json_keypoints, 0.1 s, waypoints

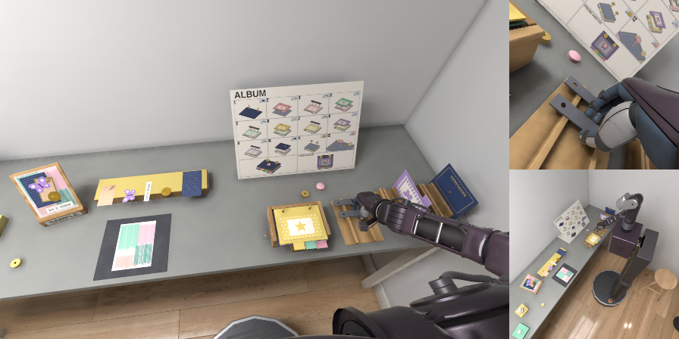R 387 -417 865, 5 -1 -100, 99 -12 5, 16, tips 13 24 104, 20 53 105, 5 53 106, -8 34 52, -18 33 47. Base. Camera 121 -22 1576, 57 -14 -81, -24 -97 0
{"arm": {"points": [381.3, -416.0, 984.5, 368.8, -414.9, 863.8, 405.0, -419.3, 865.5], "thumb": [12.8, 23.7, 104.4], "index": [19.7, 52.8, 105.3], "middle": [5.4, 52.8, 105.5], "ring": [-8.4, 33.6, 52.3], "little": [-17.9, 32.8, 47.1]}, "base": [0.0, 0.0, 0.000]}

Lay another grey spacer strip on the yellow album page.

{"arm": {"points": [381.3, -416.0, 999.5, 376.3, -415.8, 879.1, 397.5, -418.4, 880.1], "thumb": [13.6, 30.1, 103.5], "index": [19.2, 49.3, 104.4], "middle": [5.3, 49.5, 104.5], "ring": [-8.4, 33.5, 51.2], "little": [-17.6, 32.6, 46.2]}, "base": [-0.3, 0.3, 0.000]}
